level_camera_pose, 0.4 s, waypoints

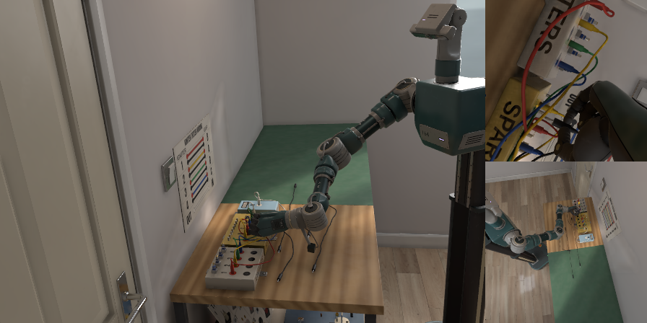R -21 760 1438, -53 27 80, -83 1 -55, 0, tips 18 35 107, 19 55 108, 7 44 65, -10 43 57, -22 42 52. Base. Camera 851, -3 34 94, 100 8 0
R495690610447527580417501445000t500500500i500500500m500500500r500500500l500500500 B500500500

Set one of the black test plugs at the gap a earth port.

R495695610447527580417501444001t500504498i501495497r500500499l501500499
